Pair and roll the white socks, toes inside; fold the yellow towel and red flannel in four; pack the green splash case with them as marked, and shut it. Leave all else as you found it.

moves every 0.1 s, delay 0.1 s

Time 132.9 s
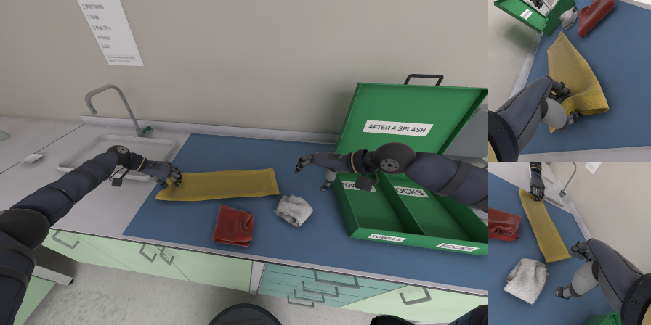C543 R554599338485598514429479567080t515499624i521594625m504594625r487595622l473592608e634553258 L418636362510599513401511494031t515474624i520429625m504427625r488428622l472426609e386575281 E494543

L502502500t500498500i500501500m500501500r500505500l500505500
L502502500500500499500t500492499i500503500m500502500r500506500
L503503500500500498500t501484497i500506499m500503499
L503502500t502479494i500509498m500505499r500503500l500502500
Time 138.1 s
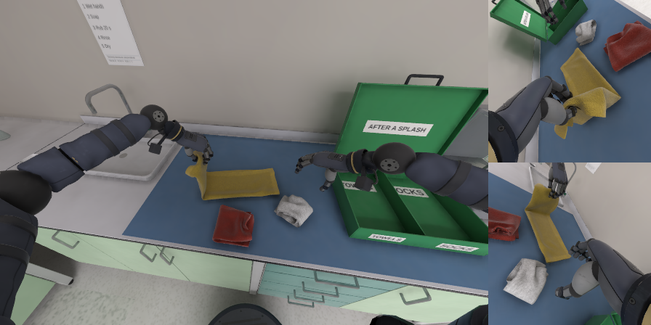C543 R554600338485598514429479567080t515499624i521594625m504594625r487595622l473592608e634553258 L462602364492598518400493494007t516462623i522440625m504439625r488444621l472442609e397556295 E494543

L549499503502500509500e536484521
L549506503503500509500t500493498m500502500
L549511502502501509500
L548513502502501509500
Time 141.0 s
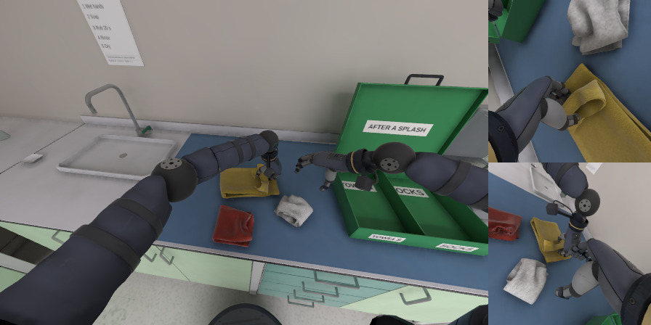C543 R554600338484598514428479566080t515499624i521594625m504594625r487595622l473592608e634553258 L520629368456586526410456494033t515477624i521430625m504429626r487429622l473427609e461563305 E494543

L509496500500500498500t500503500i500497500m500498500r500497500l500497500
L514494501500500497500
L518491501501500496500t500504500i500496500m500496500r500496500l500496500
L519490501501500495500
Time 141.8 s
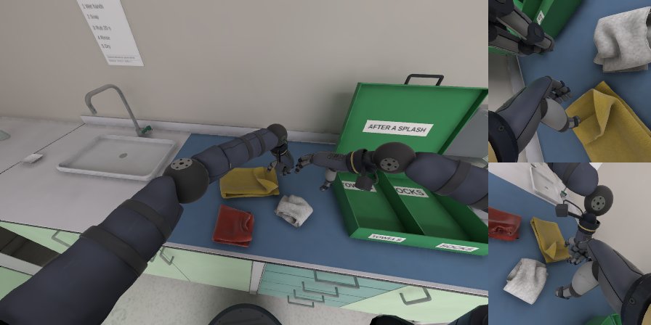C543 R554600338484598514428479566080t515499624i521594625m504594625r487595622l473592608e634553258 L534622368469591527405470494044t515482624i521424625m504424626r487423622l472421609e468562303 E494543

L507474500501499489500t500501500e480490508
L496469499501498489500
L481470497499497490500
L466475494497495492500
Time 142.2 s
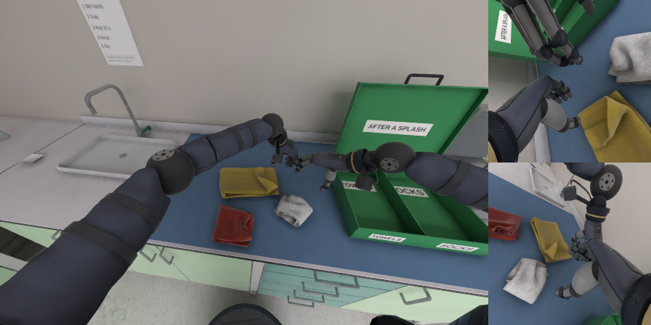C543 R554599338484598514428479566080t515499624i521594625m504594625r487595622l473592608e634553258 L536609368484595528401486493045t515483624i521423625m504423626r487422622l472420609e460558306 E494543

L454482491496493494500
L447485489495492495500
L443487488494491496500e440495495
L443488487494491497500e441494489
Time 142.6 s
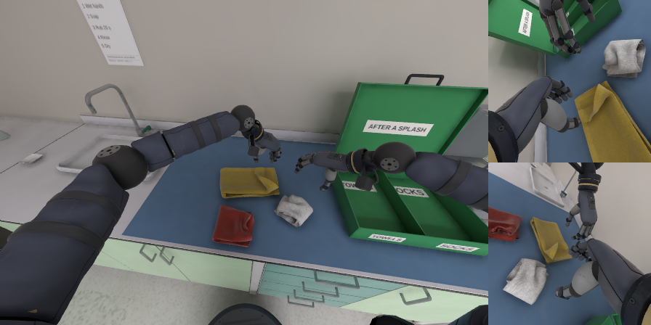C543 R554599338484598514428479566080t515499624i521594625m504594625r487595622l473592608e634553258 L516601364490597521402494483045t515483624i521423625m504423626r487422622l472420609e435557308 E494543

L442489487494490496500e445497486
L440492488495489496500e444500480
L438495488496488495500e443501474
L438498487497487495500
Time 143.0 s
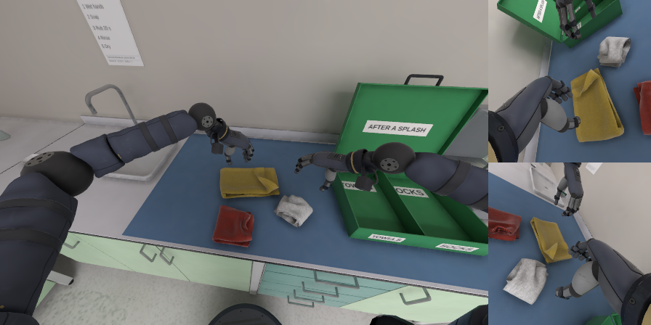C543 R554600338484598514428479566080t515499624i521594625m504594625r487595622l473592608e634553258 L487597358495599512406500465045t515483624i521423625m504423626r487422622l472420609e402555298 E494543

L437499487498486495500
L437500487499486494500
L437501487499486494500
L437500487499486494500e460499454
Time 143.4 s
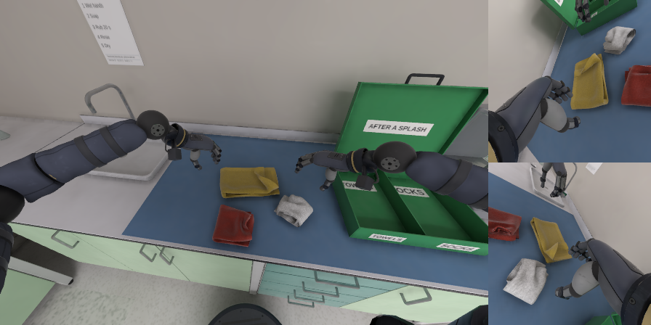C543 R554599338484598514428479566080t515499624i521594625m504594625r487595622l473592608e634553258 L463596352501599511415506448045t515483624i521423625m504423626r487422622l472420609e385557286 E494543

L438500487498486494500
L440500488499487494500
L450501490499489496500
L465500493499492497500
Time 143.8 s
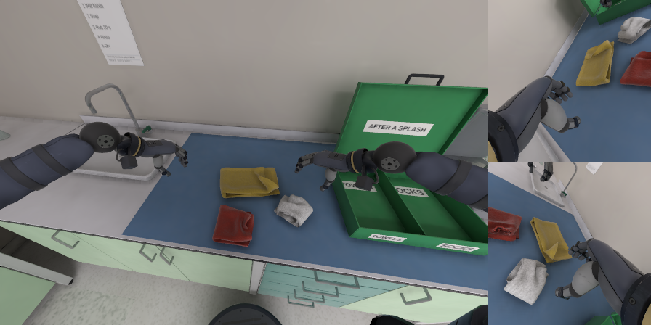C543 R554599338484598514428479566080t515499624i521594625m504594625r487595622l473592608e634553258 L434597347508599510429513430045t515483624i521423625m504423626r487422622l472420609e368557261 E494543

L482500496499496498500
L493500499
R501500500
hold
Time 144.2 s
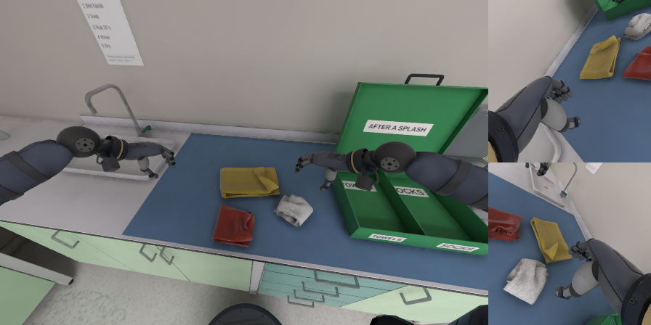C543 R554599338484598514428479566080t515499624i521594625m504594625r487595622l473592608e634553258 L429597346510599510432514428045t515483624i521423625m504423626r487422622l472420609e366557257 E494543

hold
R493502506499496498500
R485505515497491496500
R474510528495484493500
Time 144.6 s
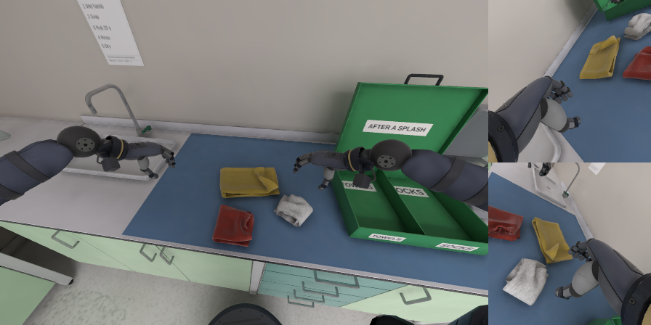C543 R552600340486598512425481563080t515499624i521594625m504594625r487595622l473592608e633553260 L429596346510599510432514428045t515483624i521423625m504423626r487422622l472420609e366557258 E494543

R464514538494477490500
R457515542494474488500e451507576
R455515542494473488500
R456518539494475488500
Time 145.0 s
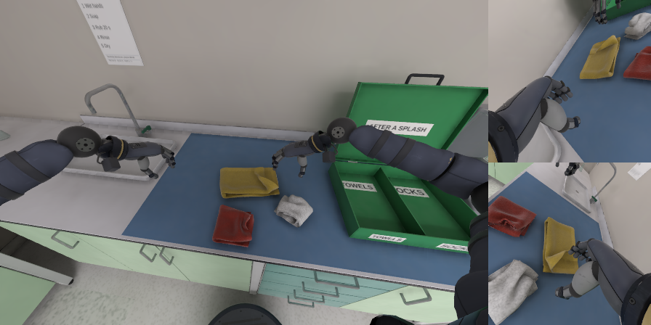C543 R537606355499600500406499535080t515499624i521594625m504594625r487595622l473592608e619558287 L429597345509599510432514428045t515483624i521423625m504423626r487422622l472420609e366557257 E494543

R458522536495478488500
R461526533498482488500
R465529529500486487500
R473529523501489489500
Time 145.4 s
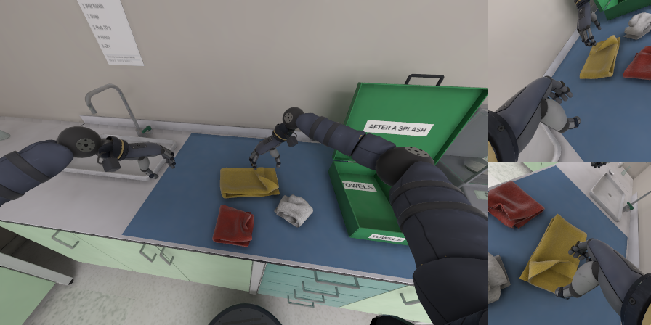C543 R520616370518598495402518503080t515499624i521594625m504594625r487595622l473592608e588560312 L429597346510599510432514428045t515483624i521423625m504423626r487422622l472420609e366557257 E494543

R481526516501492491500
R492522509501496494500 L501499499
R500516504501499496500
R504510502
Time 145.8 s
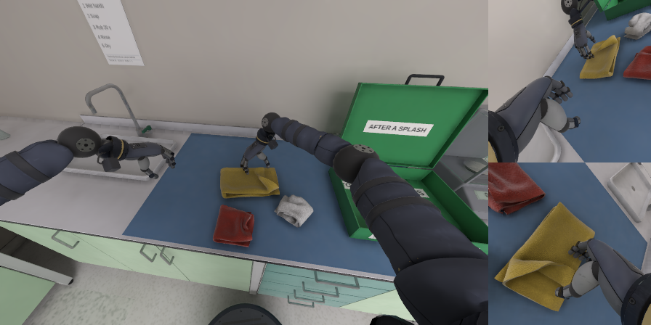C543 R514627376530595498405529493080t515499624i521594625m504594625r487595622l473592608e566564318 L429597346510599510432514428045t515483624i521423625m504423626r487422622l472420609e366557257 E494543

R503505500
R506502500e505498500
R511501501e509497498
R518500501e513499498
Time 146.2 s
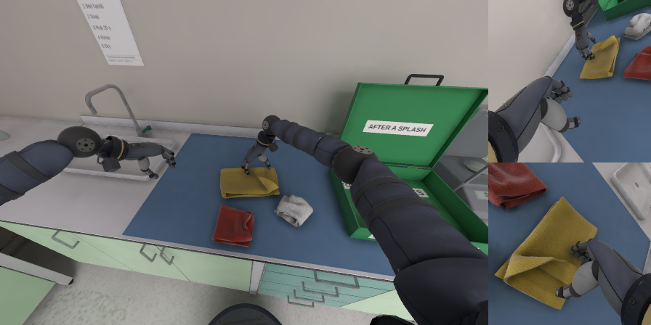C543 R516629377531595498405530494081t515499624i521595625m504595625r487595622l473592608e565564318 L429597346510599510432514428045t515483624i521423625m504423626r487422622l472420609e366557257 E494543

R522500501i500499500e515498498
R524500501e515499498
R524499502
R525499502
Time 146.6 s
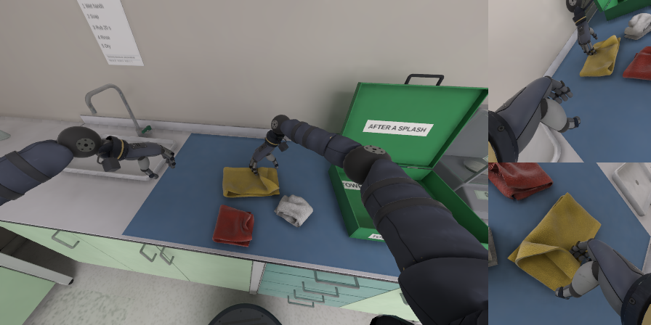C543 R526629378530595498405530494081t515499624i521594625m504595625r487595622l473592608e573564316 L429597346510599510432514428045t515483624i521423625m504423626r487422622l472420609e366557257 E494543

R525499501
R526498501500500500500
R526498502500500502500
R526497502500500504500
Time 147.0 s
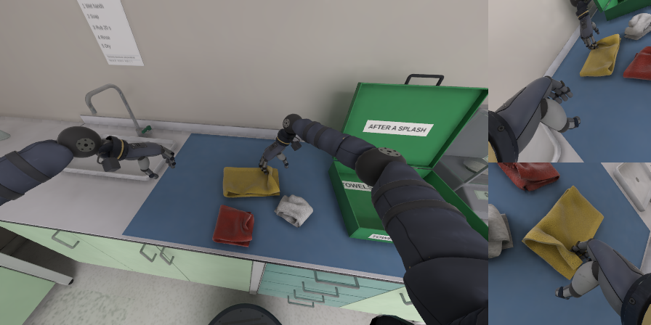C543 R536628378530595499405530494080t515499624i521594625m504595625r487595622l473592608e578564315 L429597346510599510432514428045t515483624i521423625m504423626r487422622l472420609e366557257 E494543

R525496501500500505500
R520493501499500508500
R513489500499500512500
R500487495500500515500e518501491
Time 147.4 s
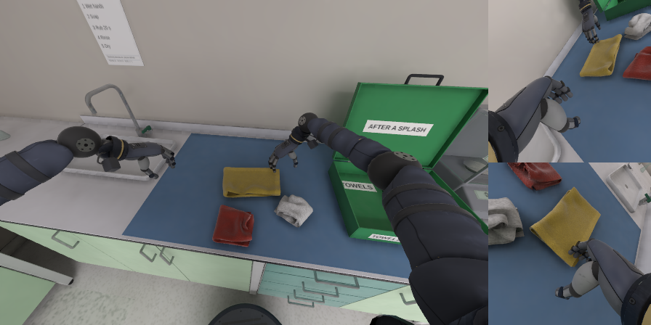C543 R545626379519598498402519494080t515499624i521594625m504594625r487595622l473592608e585565312 L429597346510599510432514428045t515483624i521423625m504423626r487422622l472420609e366557257 E494543

R487488489502500516500
R472491482504500516500
R463494477505500515500
R467497480504500511500
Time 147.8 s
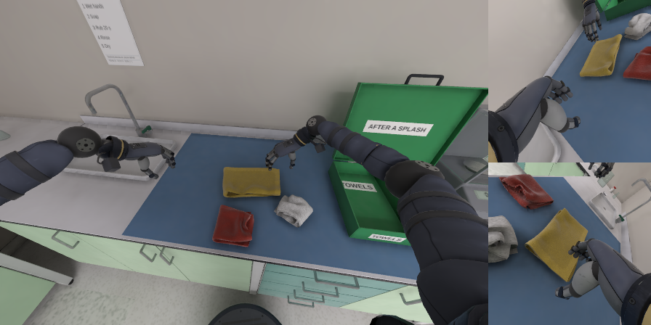C543 R536621373496600502400496494080t515499624i521594625m504594625r487595622l473592608e594567307 L429597346510599510432514428045t515483624i521423625m504423626r487422622l472420609e366557257 E494543

R477498486503500508500
R489499493
hold
hold
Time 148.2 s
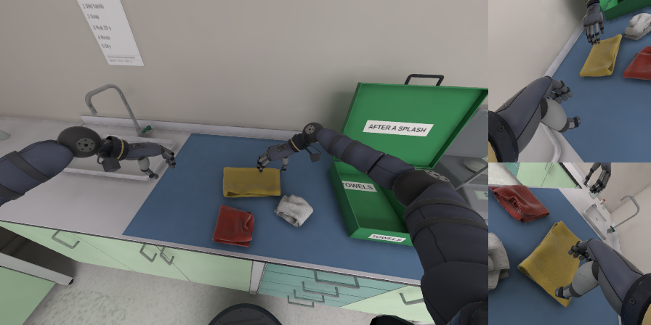C543 R528620368487599506401487493080t515499624i521594625m504594625r487595622l473592608e599571303 L429597346510599510432514428045t515483624i521423625m504423626r487422622l472420609e366557257 E494543

R501509497500503500500
R503518493500505500500e509504492
R505525491500506500500e511506490
R505528492500506500500e509509490
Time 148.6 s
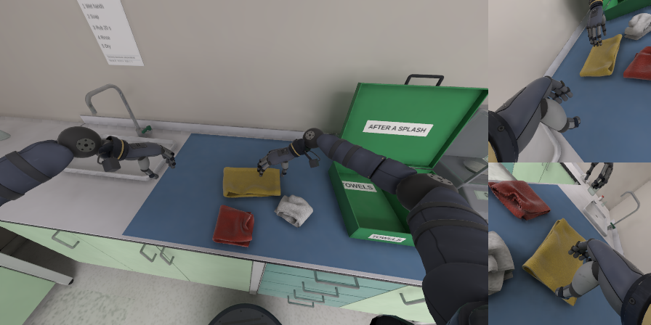C543 R529626366487599507401487498080t515499624i521594625m504594625r487595622l473592608e601572302 L429597346510599510432514428045t515483624i521423625m504423626r487422622l472420609e366557257 E494543

R503525495500504500500
R502517499
R500510500
Rt500501500i500499500r500497500l499501500
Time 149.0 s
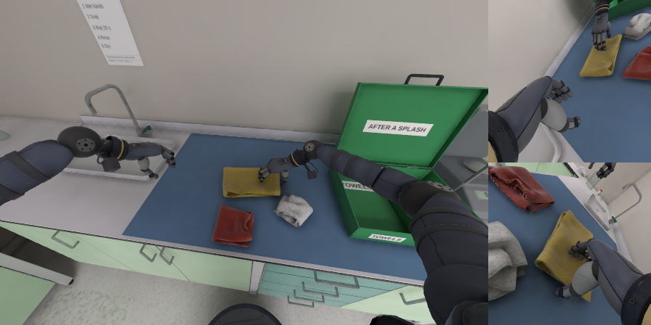C543 R530635365487599507401487503080t515499624i521594625m504594625r487595622l473592608e602575299 L429597346510599510432514428045t515483624i521423625m504423626r487422622l472420609e366557257 E494543

R499502500500500500500t500506500i500496500m500498500r500493500l499499501
R499502500500500501500t500511501i500494501m500497500
R498502500t500518500i500490501m500495500r500495500l500498501
R498503500t501518500i500489501m500494500r500496500l500497501
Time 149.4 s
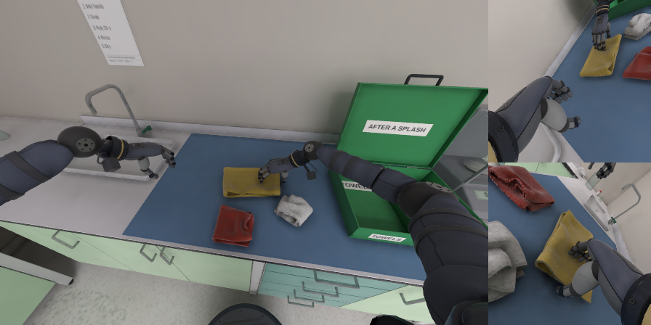C543 R529635365486599508401486503073t515504625i521591625m504592625r487589622l472590609e602576299 L429597346510599510432514428045t515483624i521423625m504423626r487422622l472420609e366557257 E494543

R497503500500500501500t501519499i500488500m500493500r500496500l500496500
R498502500t501516498i500486499m500491500r500494500l500493500
R499502500500500501500t500509498m500491500r500492500l500493499
R499502500t500503499i500490499m500493500r500492500l499495499
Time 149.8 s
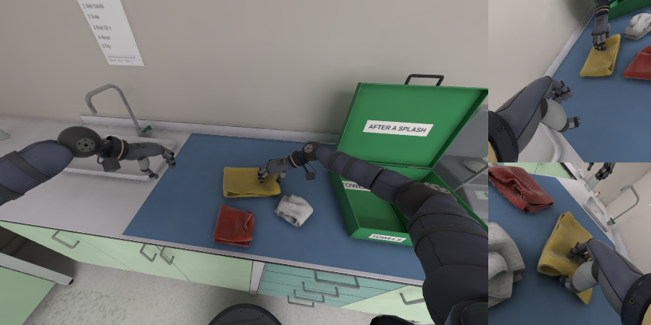C543 R528635365484598508401484503042t516526624i521582626m504584625r487583622l473583610e602577299 L429597346510599510432514428045t515483624i521423625m504423626r487422622l472420609e366557257 E494543

R499502500499500501500t500496501i500495500m500496500r500496500
R499502500499500501500t500492501i500498500m500498500r500501500l500501500
R499503500500500501500t500489501i500501500m500499500r500503500l500503500
R498503500500500502500t500493500i500499500m500497500r500500499l501500500
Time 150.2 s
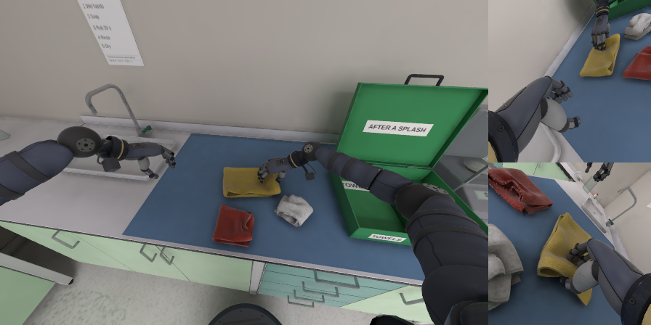C543 R527635365482598508402482504043t515521624i521578625m504580625r487578622l472580609e601578299 L429597346510599510432514428045t515483624i521423625m504423626r487422622l472420609e366557257 E494543

R497502500m500497500r500499500l500499500
R497503500500500501500t500500501i500497500m500496500r500496500l500497500
R497503500500500502500t500505500m500499500r500495500l500494500
R497503500500500503500t501514498i500495499m500498499
